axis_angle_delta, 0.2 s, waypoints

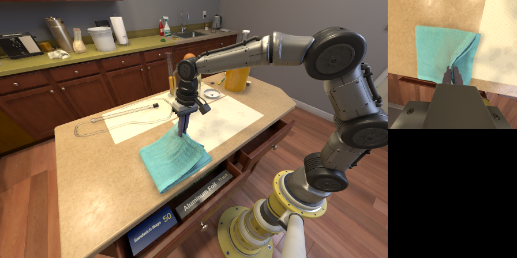R 395 256 114, 3 16 -99, 2 -99 -16, 4. Camera 66 450 497, 58 -44 -69, -61 -80 0

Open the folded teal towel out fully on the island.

position: 0.0 3.1 3.6; rotation: -0.57 0.82 -0.01 2.5; gripper: 0.3
